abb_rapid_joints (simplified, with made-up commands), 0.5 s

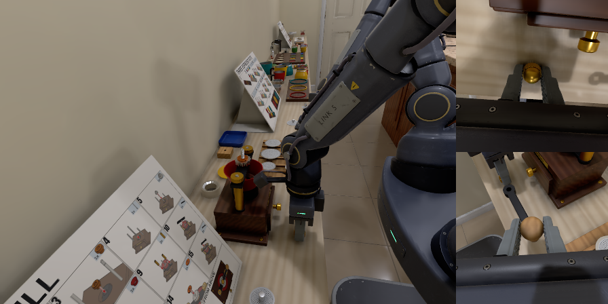R joints 29 18 21 135 62 26 -135, 372 -100 897, 31 70 -64, 91 -40 -1, 29. L joints -27 38 -9 117 -24 35 41, 381 87 816, 0 0 -100, 1 -100 0, 24. Torso joints 460. Base. Camera 394 531 1285, 26 -83 -50, -96 -25 -9
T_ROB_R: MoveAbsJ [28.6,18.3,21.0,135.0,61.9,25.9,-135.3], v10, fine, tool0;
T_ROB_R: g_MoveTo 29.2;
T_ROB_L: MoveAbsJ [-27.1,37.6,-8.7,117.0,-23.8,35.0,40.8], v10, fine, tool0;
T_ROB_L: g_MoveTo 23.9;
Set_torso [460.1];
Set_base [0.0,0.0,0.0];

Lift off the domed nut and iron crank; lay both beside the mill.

T_ROB_R: MoveAbsJ [36.4,30.9,25.7,135.3,75.3,18.1,-157.9], v150, fine, tool0;
T_ROB_R: g_MoveTo 17.8;
T_ROB_L: MoveAbsJ [-27.1,37.7,-8.8,117.0,-23.9,34.9,40.9], v10, fine, tool0;
T_ROB_L: g_MoveTo 14.9;
Set_base [0.2,0.1,0.0];
